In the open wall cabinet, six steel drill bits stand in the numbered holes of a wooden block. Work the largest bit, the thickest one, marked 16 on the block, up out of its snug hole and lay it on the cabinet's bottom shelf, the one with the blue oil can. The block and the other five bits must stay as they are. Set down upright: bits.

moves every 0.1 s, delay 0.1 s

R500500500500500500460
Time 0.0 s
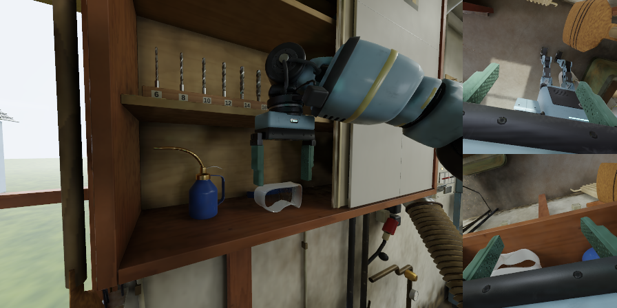C503 R523517325500600501408500460110e584500296 L410517271500600500591500541110e389500207

R498498500499502503460
R496496499498505509460
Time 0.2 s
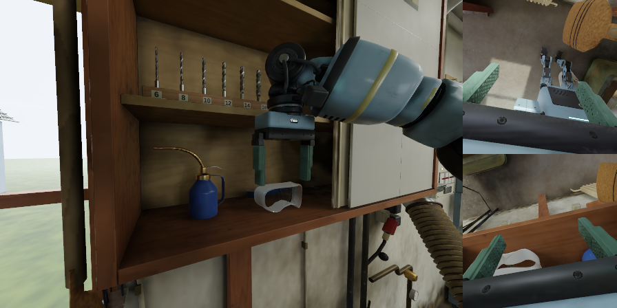C503 R523517325499600500408500460096e584500296 L410517271500600500591500541110e389500207

R493493499496508515460
R491490499495511521463e517516510
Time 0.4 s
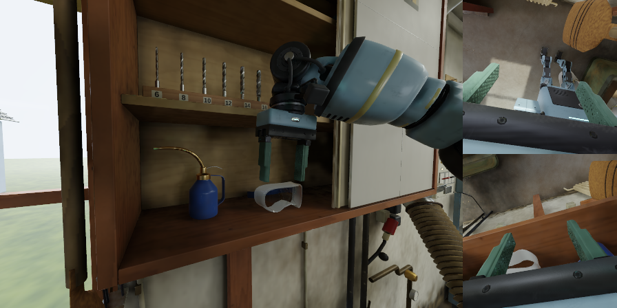C503 R522516325491600499407491464068e585500296 L410517271501600500591500541110e389500207

R489488500493513524500e520524515
R489487501492514526500e521526515
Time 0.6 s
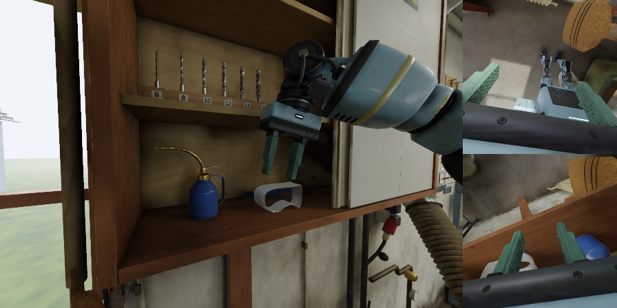C503 R520514325479598496407479471046e589503298 L410517271500600500591500541110e389500207

R489484501491514526500e521527513
R490482500491514526500e521527510
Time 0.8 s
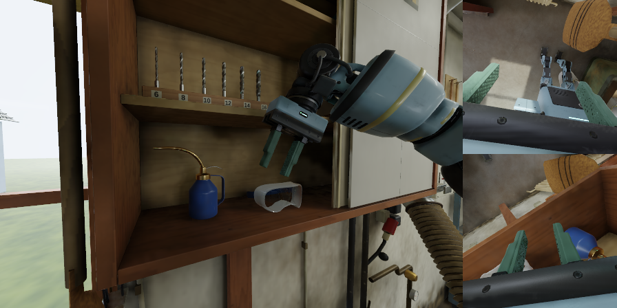C503 R517510324456590493412456485038e593509301 L410517271501600500591500541110e389500207

R490481501490514526500e521528508
R491481501489514526500
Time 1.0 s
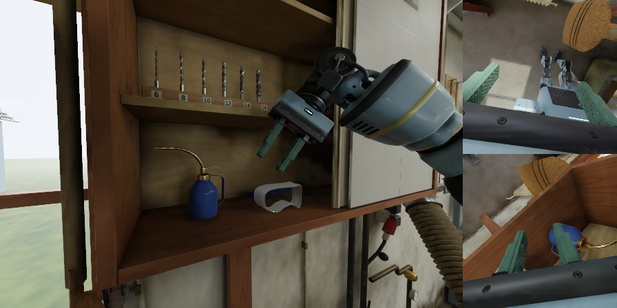C503 R515507324443582492418443494038e597514303 L410517271500600500591500541110e389500207

R492477502489514526500
R493478503488514526500
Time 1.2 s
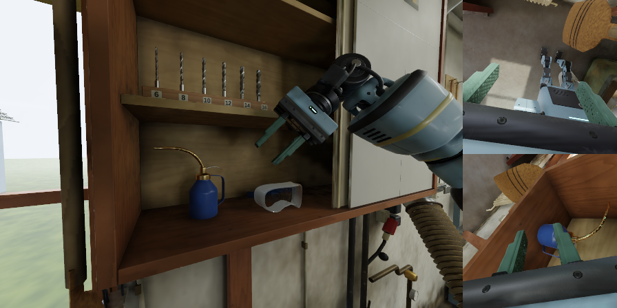C503 R513502325425565493434425511038e602520304 L410517271500600500591500541110e389500207

R495476503487514525500
R496475504487514525500
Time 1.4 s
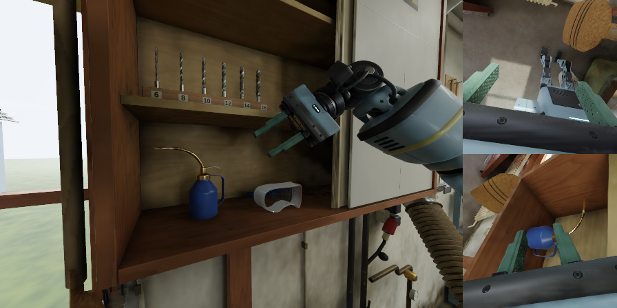C503 R512498325416554495447418522038e606524304 L410517271500600500591500541110e389500207

R497474505486514524500
R500473505486514524500
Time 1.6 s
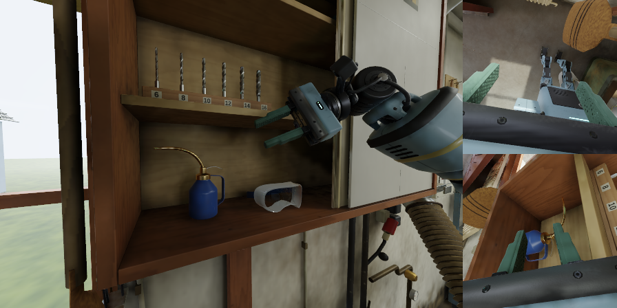C503 R511493326407537500465413535038e610528302 L410517271500600500591500541110e389500207

R502472506485514524500
R504472507484515523500e511512495
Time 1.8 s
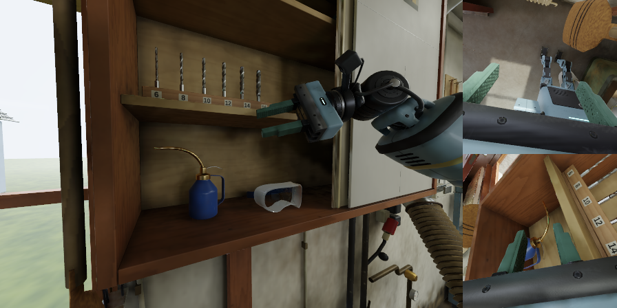C503 R511486327402517508490414550038e614531301 L410517271500600500591500541110e389500207

R506471508483515522500e507507496
R509470510483515522500e505505497
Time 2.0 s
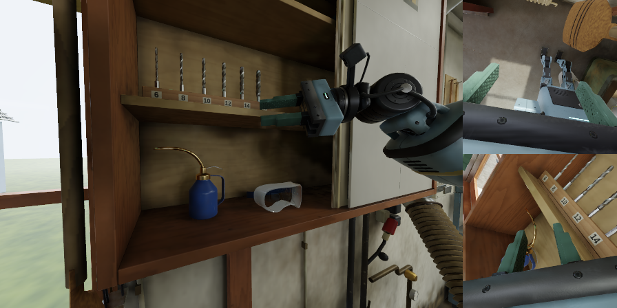C503 R512481328401506515504419558038e616533300 L410517271500600500591500541110e389500207

R512471511482515521500e503501497
R514471512481515519500
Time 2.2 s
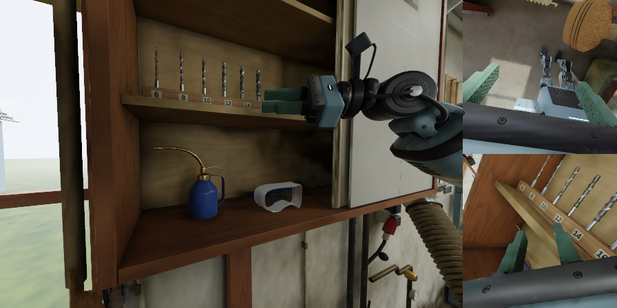C503 R514473331405490529528432568038e617534299 L410517271500600500591500541110e389500207

R517470514480516518500
R520470516479516517500e494487499
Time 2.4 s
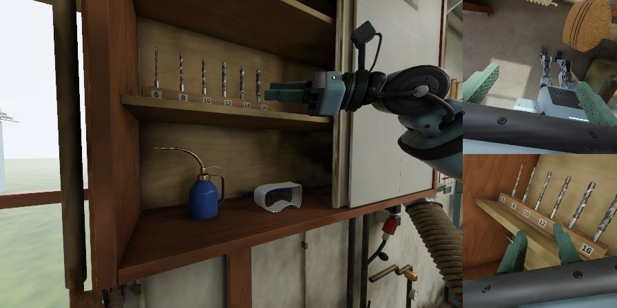C503 R517467333410483541543447573038e618533298 L410517271500600500591500541110e389500207

R523471520479517515500e487488507
R524473525479517513500e482485510
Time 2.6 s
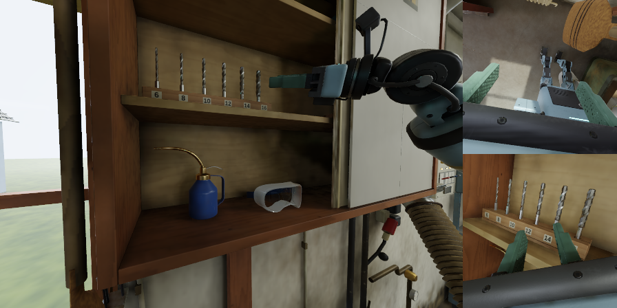C503 R521460337418480554557464574038e617530297 L410517271500600500591500541110e389500207

R521475526480515510500e478481510
R515479527482513507500e474481512
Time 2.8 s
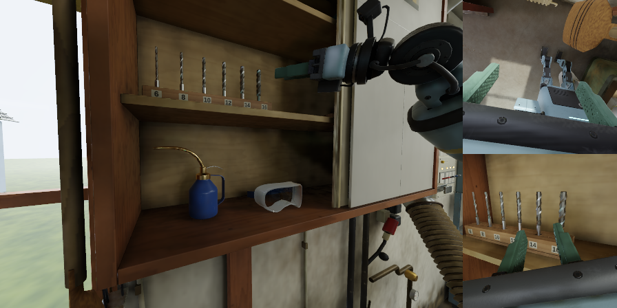C503 R526454342427483566568481571038e613527299 L410517271500600500591500541110e389500207

R507488527485510505500e474482511
R498495524488507503500e479486507
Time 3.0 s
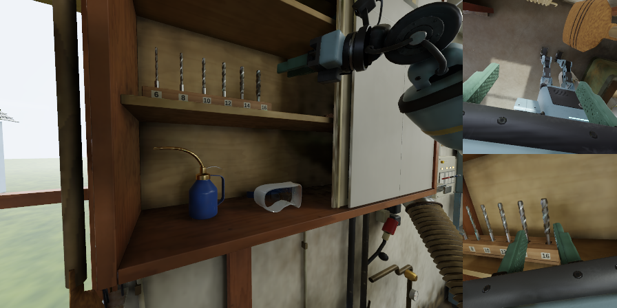C503 R529451347432487572573490567038e608523302 L410517271500600500591500541110e389500207

R495498516492504501500
R498498506497502501500
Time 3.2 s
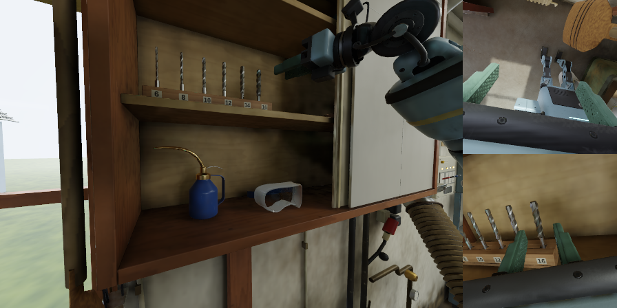C503 R528449353437494577577499564038e603520303 L410517271500600500591500541110e389500207

hold
R501501500
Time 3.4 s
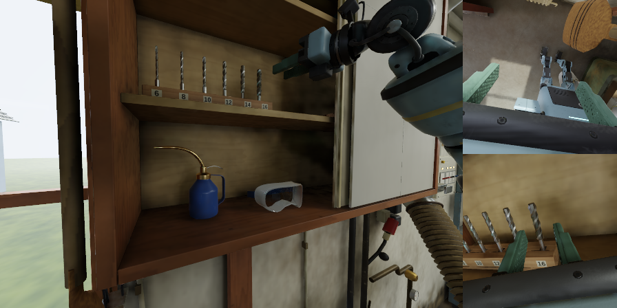C503 R528449353437495578578500563038e601518303 L410517270500600500591500541110e390500207

hold
R499501501
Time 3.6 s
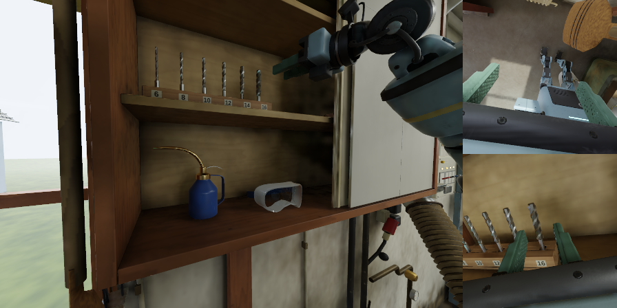C503 R528449353437494578578500563038e601518303 L410517271500600500591500541110e389500207

R499500500
R499500499
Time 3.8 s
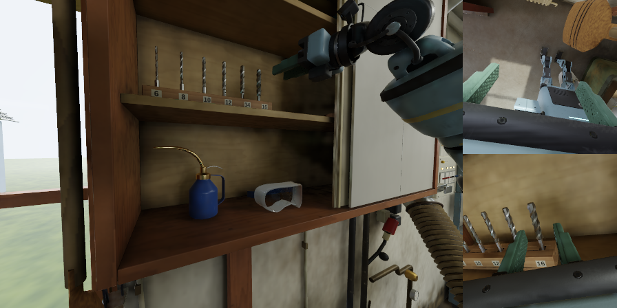C503 R528449354437495578578500563038e602518303 L410517271500600500591500541110e389500207

hold
hold
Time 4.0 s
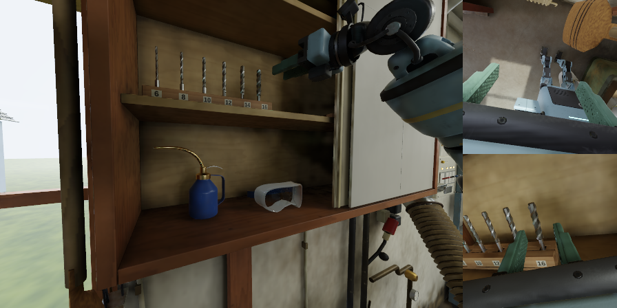C503 R528449353437494578578500563038e601518303 L410517271500600500591500541110e389500207

hold
R491499508
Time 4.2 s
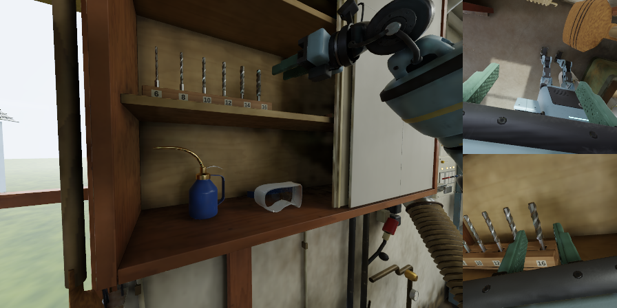C503 R528449354437494578578500563038e601518303 L410517271500600500591500541110e389500207

R483498515
R476498523500500499500
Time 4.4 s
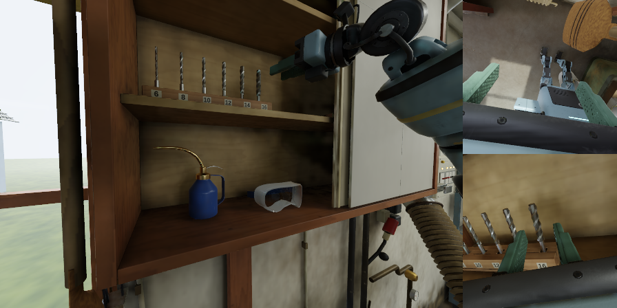C503 R525449356437494578578500563038e600518304 L410517271500600500591500541110e389500207

R473498527
R475499526
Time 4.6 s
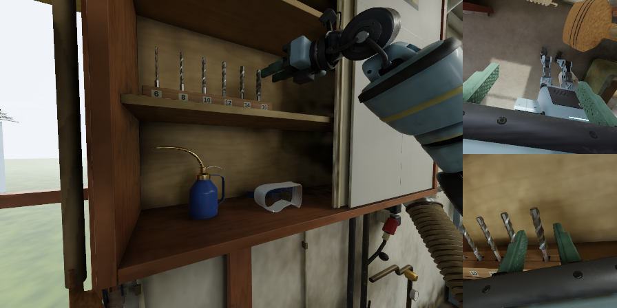C503 R520448361437495578578500563038e596516306 L410517271500600500591500541110e389500207

R480498523
R486498518500501500500
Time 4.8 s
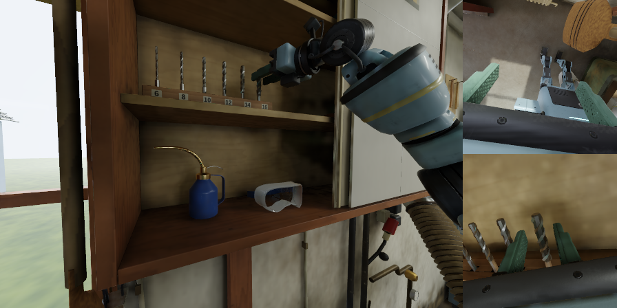C503 R515448366437495578578500563038e591515307 L410517271500600500591500541110e390500207

R490499513
R495500507
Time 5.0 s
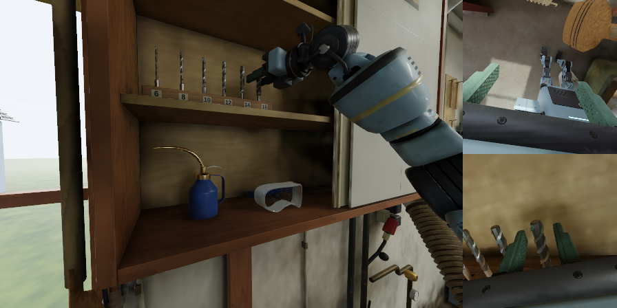C503 R512447369438495578578500563038e587514309 L410517271500600500591500541110e389500207

hold
hold
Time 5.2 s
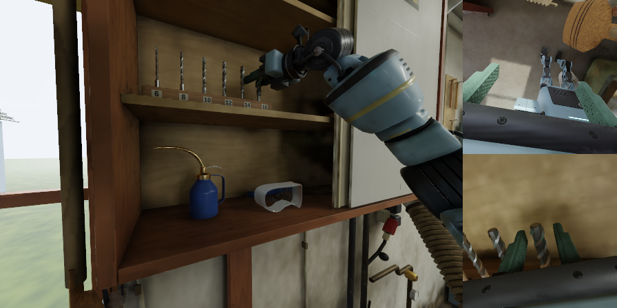C503 R511447371438495578578500562038e585514309 L410517271500600500591500541110e390500207

R500500499500500500462
hold
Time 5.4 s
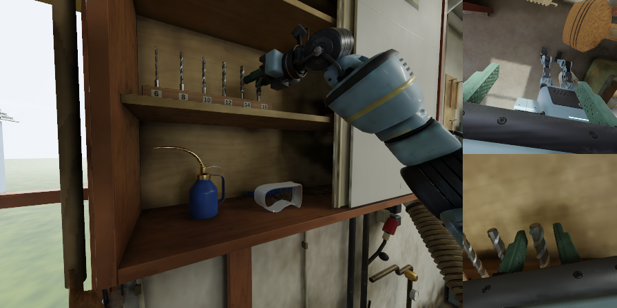C503 R511447371438495578578500562038e585514309 L410517271500600500591500541110e389500207

hold
hold
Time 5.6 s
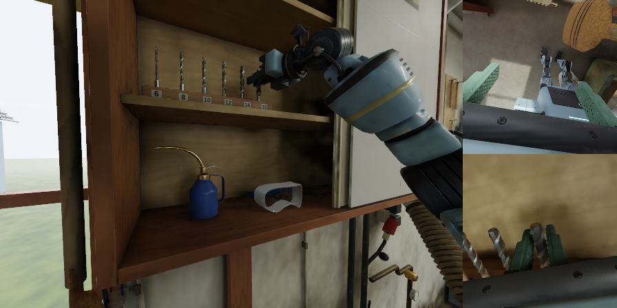C503 R511447371438495578578500562012e585514309 L410517271500600500591500541110e389500207

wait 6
R501500500
hold
hold
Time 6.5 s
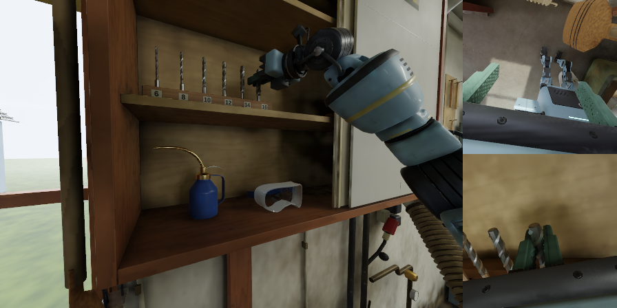C503 R511447371438495578578500562011e585514309 L410517271500600500591500541110e389500207

hold
R500496500
R500491500
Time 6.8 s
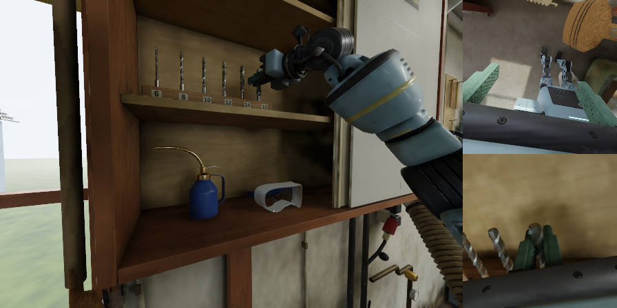C503 R511447371438495578578500562011e585514309 L410517271500600500591500541110e389500207

R500485499
R500481499
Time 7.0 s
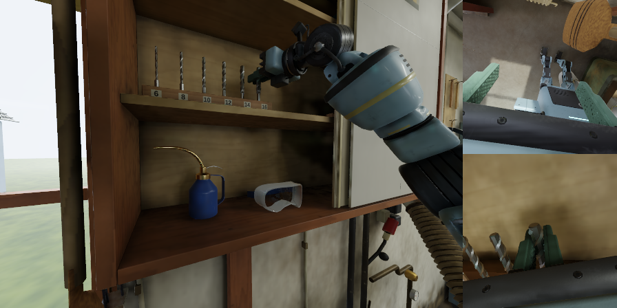C503 R511445371438495578578500562011e584513309 L410517271500600500591500541110e389500207

R500479499
R500481500
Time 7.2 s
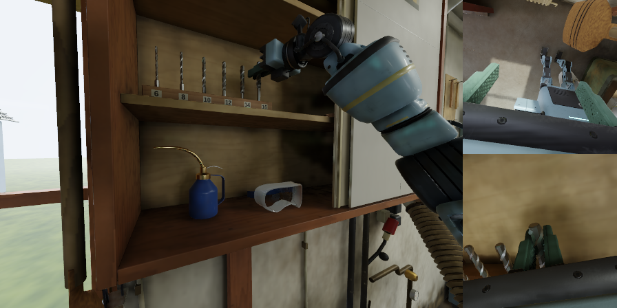C503 R511441370438495578578500562011e581510308 L410517271500600500591500541110e389500207

R500488500
hold
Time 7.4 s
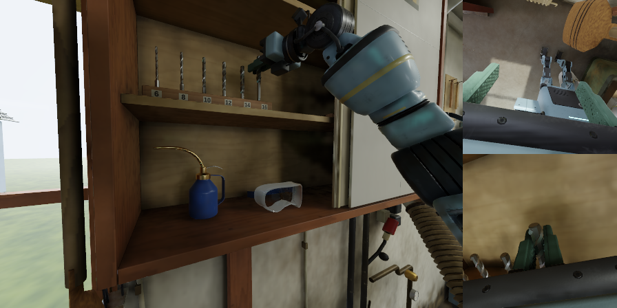C503 R511437370438495578578500562011e578507306 L410517271500600500591500541110e389500207

hold
hold
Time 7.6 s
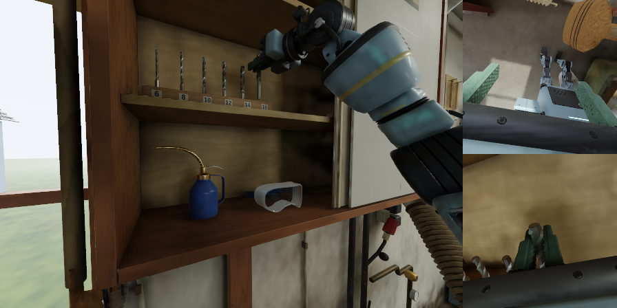C503 R511436370438495578578500562011e577506306 L410517271500600500591500541110e389500207

hold
R507499490
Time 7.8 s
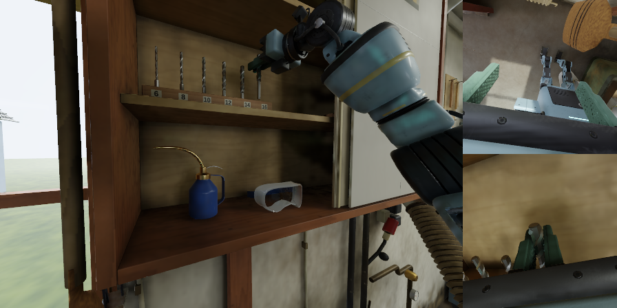C503 R511437370438495578578500562011e577506306 L410517271500600500591500541110e389500207

R516498479
R526497468
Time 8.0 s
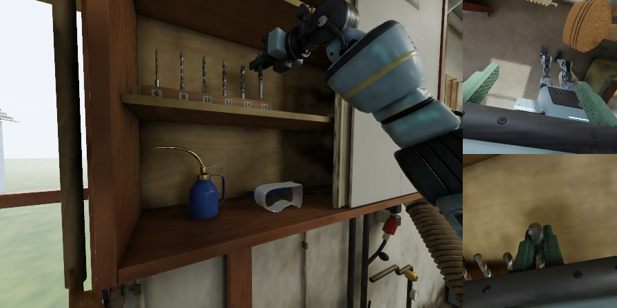C503 R513436368438495578578500562011e579507305 L410517271501600500591500541110e390500206

R530499461e533504488
R529506458e536509489
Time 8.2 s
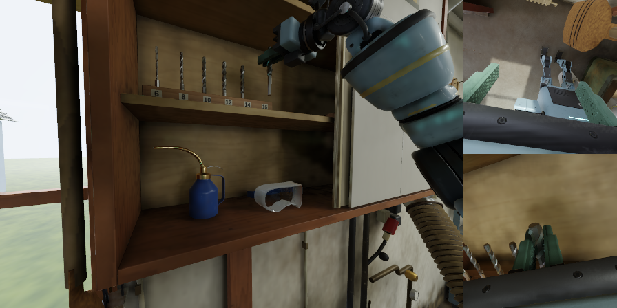C503 R519436361438495578578500562011e584508304 L410517271501600500591500541110e389500207

R526515459499499500500e533517496
R517530466e531526502
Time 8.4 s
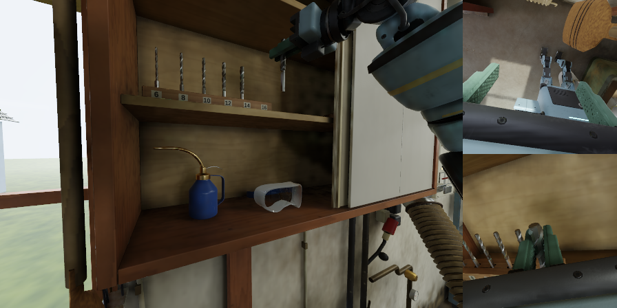C503 R525438352438495578578499562011e592509302 L410517271500600500591500541110e389500207

R509541473500499500500
R500548482500499500500
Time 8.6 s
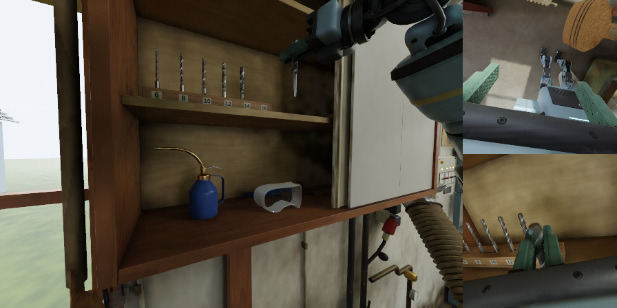C503 R529446345438495578578500563011e598515303 L410517271501600500591500541110e389500207

R494551487
R489552492
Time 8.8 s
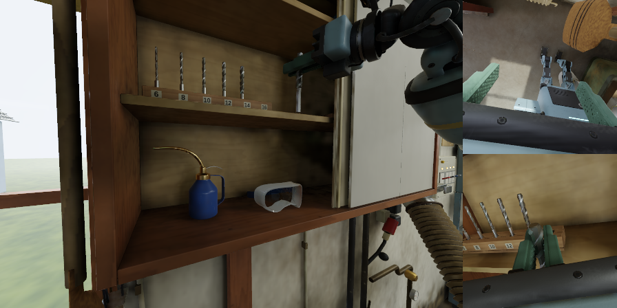C503 R529453342437494578578500563011e605522303 L410517271501600500591500541110e389500207

R487553494500499500500
R487553495e520527496
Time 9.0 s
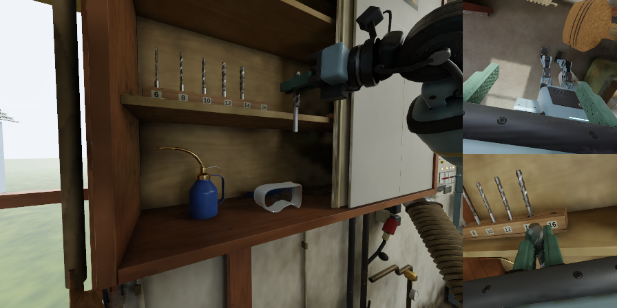C503 R526468339437495577577500563011e610528303 L410517271500600500591500541110e389500207

R488553495e519523493
R487552496499498499500
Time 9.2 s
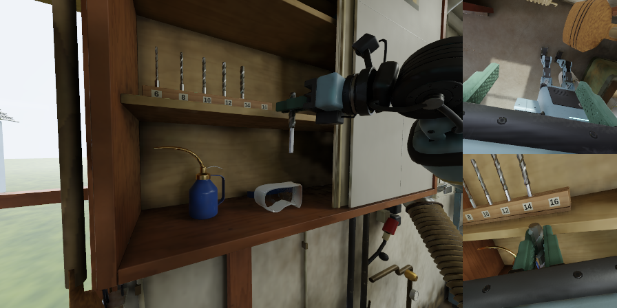C503 R524479338436494577577500564011e614534302 L410517271501600500591500541110e389500207

R485551498
R481551505
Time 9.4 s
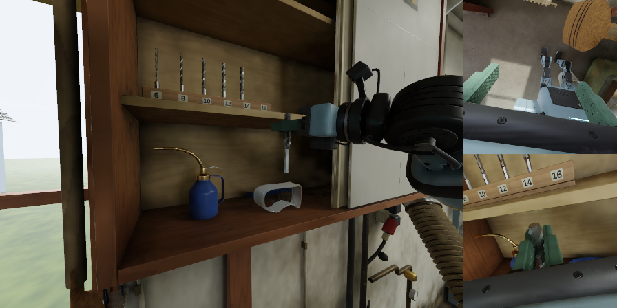C503 R521491338435495576576500565011e617539302 L410517271500600500591500541110e389500207

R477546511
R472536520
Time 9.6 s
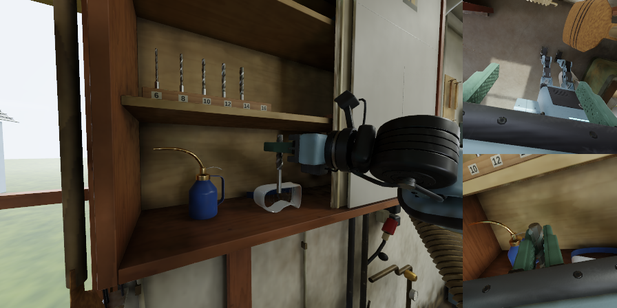C503 R516501339435495576576500565011e618543302 L410517271500600500591500541110e389500207

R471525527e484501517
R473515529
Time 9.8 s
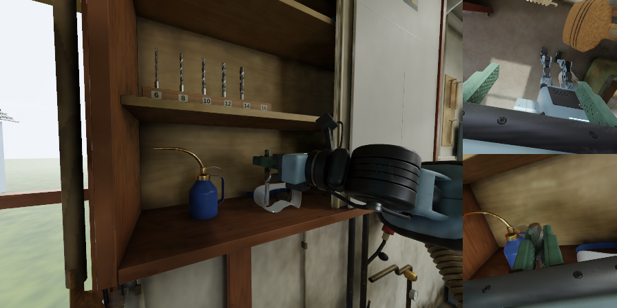C503 R510508344435496576576500565011e616545304 L410517271500600500591500541110e389500207

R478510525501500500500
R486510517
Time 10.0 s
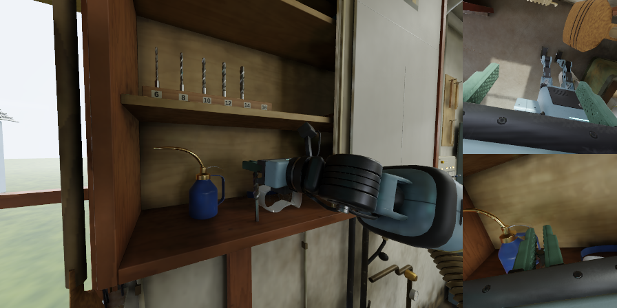C503 R506510348435496576576500565011e613544308 L410517271500600500591500541110e389500207

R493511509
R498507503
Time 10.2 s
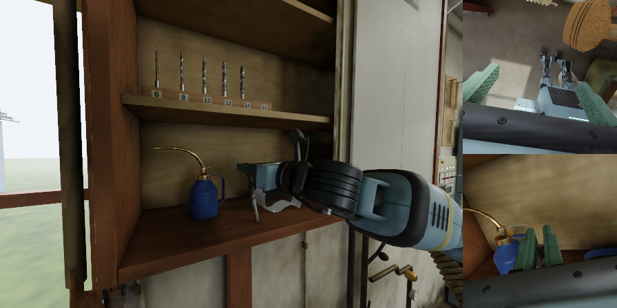C503 R502513352435495576576500565011e610545310 L410517271500600500591500541110e389500207

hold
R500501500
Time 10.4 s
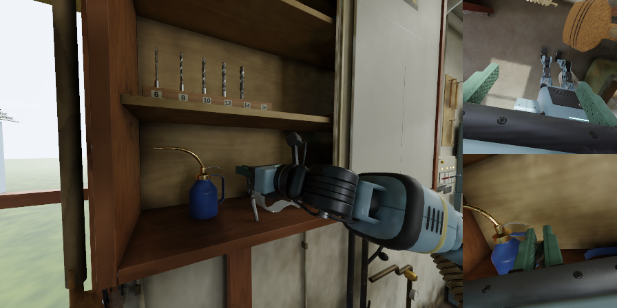C503 R502514353435495576576500565011e609546311 L410517271500600500591500541110e389500207

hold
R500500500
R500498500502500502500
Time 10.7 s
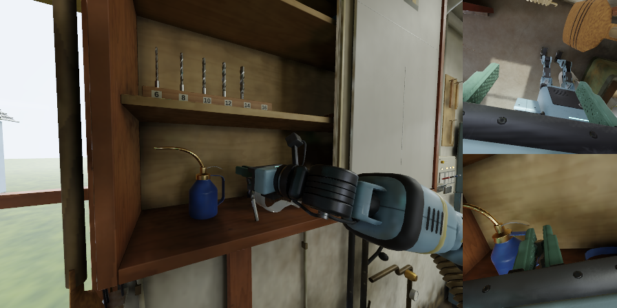C503 R502514353435495576576500565011e610546311 L410517271500600500591500541110e389500207

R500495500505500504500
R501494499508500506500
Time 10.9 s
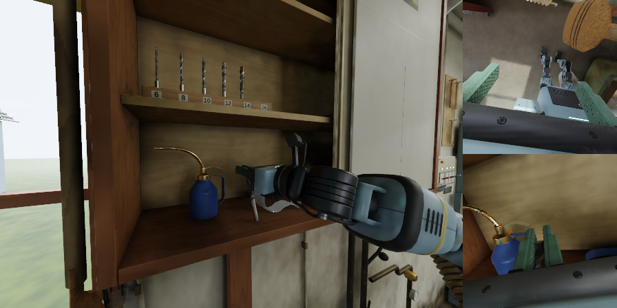C503 R502514353435492575576500565011e609546311 L410517271500600500591500541110e389500207

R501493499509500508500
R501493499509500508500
